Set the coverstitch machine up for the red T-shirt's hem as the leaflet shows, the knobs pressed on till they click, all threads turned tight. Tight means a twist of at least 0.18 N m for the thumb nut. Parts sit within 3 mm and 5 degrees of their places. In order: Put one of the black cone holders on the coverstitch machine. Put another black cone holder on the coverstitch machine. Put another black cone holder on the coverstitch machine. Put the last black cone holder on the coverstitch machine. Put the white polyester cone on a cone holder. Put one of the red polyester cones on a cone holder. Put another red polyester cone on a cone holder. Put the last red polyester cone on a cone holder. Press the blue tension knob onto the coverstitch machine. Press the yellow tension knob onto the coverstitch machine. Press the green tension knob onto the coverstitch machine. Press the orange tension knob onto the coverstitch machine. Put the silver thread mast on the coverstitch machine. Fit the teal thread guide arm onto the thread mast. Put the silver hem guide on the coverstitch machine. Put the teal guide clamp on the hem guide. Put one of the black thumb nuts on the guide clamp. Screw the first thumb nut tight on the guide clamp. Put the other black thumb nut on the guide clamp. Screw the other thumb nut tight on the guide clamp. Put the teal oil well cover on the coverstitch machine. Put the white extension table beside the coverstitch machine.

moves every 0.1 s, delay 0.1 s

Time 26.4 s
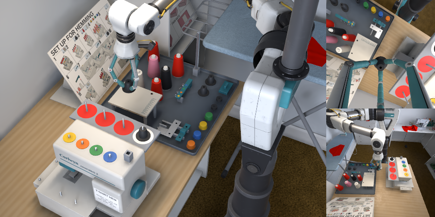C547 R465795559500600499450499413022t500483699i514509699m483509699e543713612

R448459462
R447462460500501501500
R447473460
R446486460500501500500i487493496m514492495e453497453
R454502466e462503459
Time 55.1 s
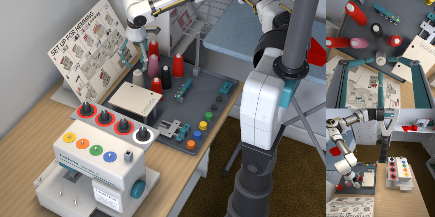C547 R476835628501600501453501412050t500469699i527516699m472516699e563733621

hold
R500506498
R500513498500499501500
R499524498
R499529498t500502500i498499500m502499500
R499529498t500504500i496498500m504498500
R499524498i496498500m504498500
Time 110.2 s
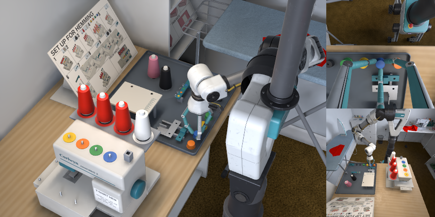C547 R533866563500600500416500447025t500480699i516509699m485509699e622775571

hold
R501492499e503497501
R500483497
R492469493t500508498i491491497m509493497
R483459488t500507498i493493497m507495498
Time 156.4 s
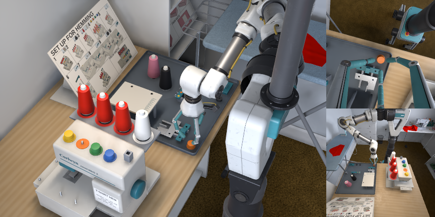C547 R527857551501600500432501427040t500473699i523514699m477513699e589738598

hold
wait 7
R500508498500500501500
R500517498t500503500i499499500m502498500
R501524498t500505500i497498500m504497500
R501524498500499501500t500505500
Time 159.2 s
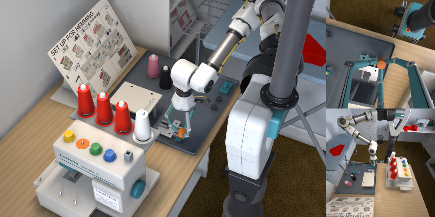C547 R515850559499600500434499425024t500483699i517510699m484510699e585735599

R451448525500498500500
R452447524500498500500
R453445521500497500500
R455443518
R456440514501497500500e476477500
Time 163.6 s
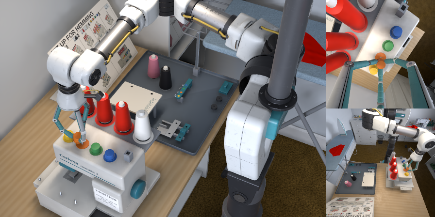C547 R436795502500600499449499414024t500483699i517510699m484509699e504710563

R504506498
R501507499
R500507499
R500507499
hold
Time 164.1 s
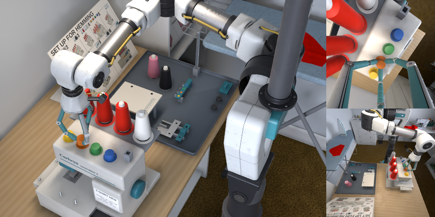C547 R437798502500600499449499414024t500483699i517510699m484509699e504711563

hold
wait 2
R501505498t500517494i478488491m524487490
R501511498t500528489i465481483m537479481
R501515498t500530488i462479481m539478479
R500517498e498506498
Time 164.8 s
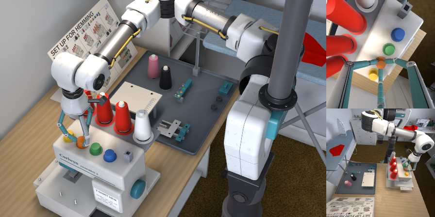C547 R437800502500600499449499414022t500484698i516509698m485509698e504713563

R500517498e498506498
R500516498t500530487i464480483e499505499
Re499509500
hold
R500516498501500499500
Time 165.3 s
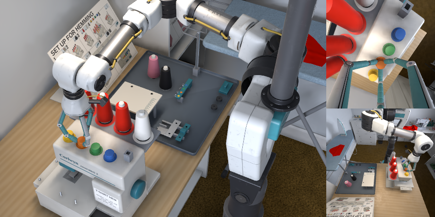C547 R437801502499600499449499414021t500483698i515508696m485508698e504712563

hold
hold
R500510498
R501504499
R500499499
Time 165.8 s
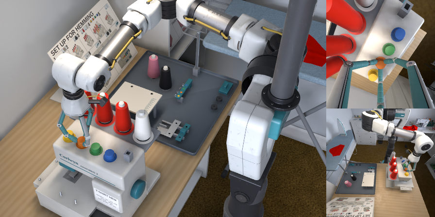C547 R437801502500600499449499414021t500483698i515508697m485508698e503713563

R501495498
R501495498
hold
R501495498
hold
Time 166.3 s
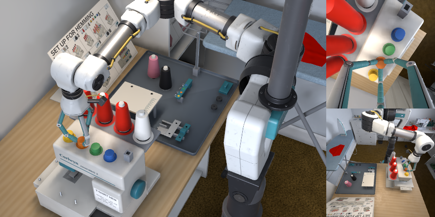C547 R437800502501600499449499414021t500483698i515508697m485508698e504712563

hold
Rt500516495i481489493m520488492
R501495498501499501500t500499500i500499500m500499500
Ri501500500m499500500
R501496498501500500500t500499500i502501500m499501500
R501497499t500499499i501501499m499501499
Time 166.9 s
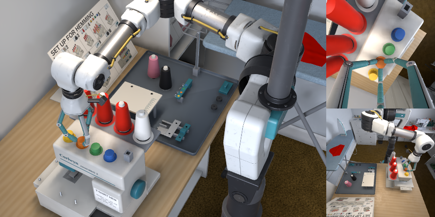C547 R437799502500600500450499413026t500481698i518509698m483509699e504711563

R500497499t500498499m499501499
R500489499
R502480499t500501500
R508468504t500499501i501501501m499501501e509482508
R515459511t500498502i501502502m498502501e516477515
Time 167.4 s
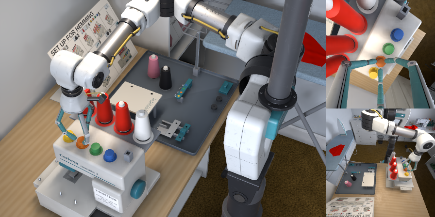C547 R437796502500600500449500414029t500480697i519510697m482510698e505709564

R525454521t500497502i502502502e527474525
R533453530t500498501e536474532
R540457538
R543463544t500499500m499500501
R544470549
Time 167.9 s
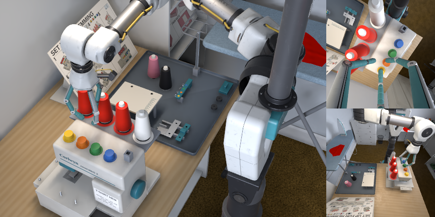C547 R450777514499600500449500414035t500476699i521512700m479512699e519699576

R544477552
R543486555500499499500e558500537
R542492557e560502534
R540499558e561506531
R539504559e561512528
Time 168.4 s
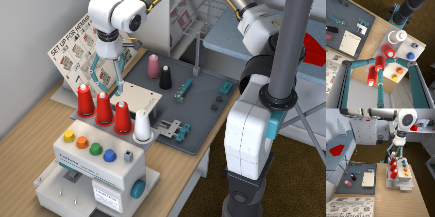C547 R465771534500600499450499413035t500476699i521512700m479512700e542698590

R538508559e560515524
R537510560e561517521
R537512560e560518517
R537513560501499500500e559518513
R536514560e559517510
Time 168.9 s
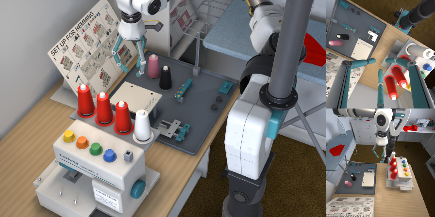C547 R481775559500600499450499413035t500476699i521512700m479512700e566705598

R536514559
R536514559
R537514559
R537515560
R537514560
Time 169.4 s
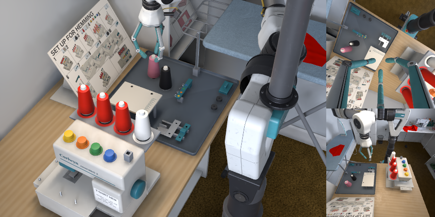C547 R495781583500600499451499413035t500476699i521512700m479512700e587711600

R537514560501499499500
R538513560
R538513559
R538513559
R538513559
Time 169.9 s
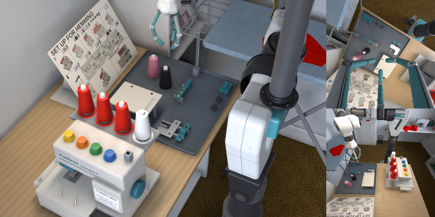C547 R511788610500600499452500412035t500476699i521512700m479512700e602717598

R538514559
R538515559
R538517558501499500500
R538519558
R537522556
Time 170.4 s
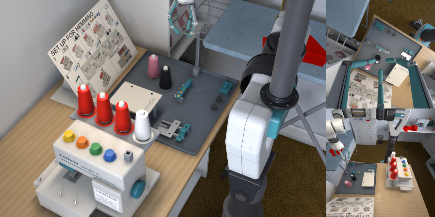C547 R526795634500600499452500412035t500476699i521512700m479512700e610719596

R535526553
R531530546
R522531533
R514528519e495501502
R506519508e495500503
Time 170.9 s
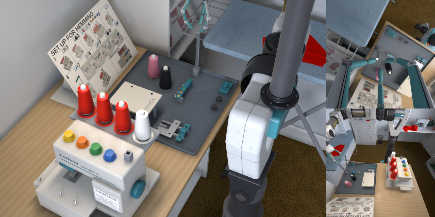C547 R537805651500600499452499412035t500476699i521512700m479512700e610721596

Re496499502
R501502499
hold
hold
hold
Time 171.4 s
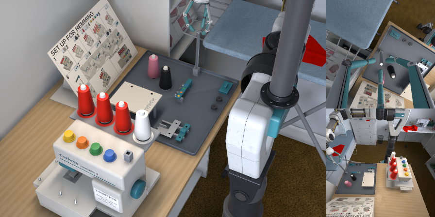C547 R538809653500600500452500412035t500476699i521512700m479512700e610720596

hold
hold
hold
R501497498
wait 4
R500508498
R500520498
